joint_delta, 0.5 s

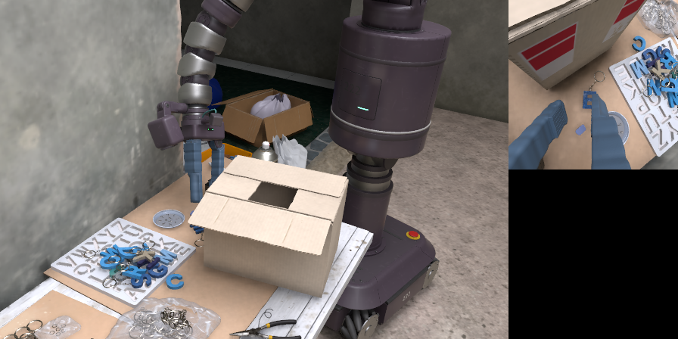R joints -10 27 26 15 33 14 20, 633 -74 79, 28 40 -88, 96 -3 29, 43. Torso joints 107. Camera 1238 696 689, -63 -61 -48, -72 69 5

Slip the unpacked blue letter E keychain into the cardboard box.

R490531502483660527570500
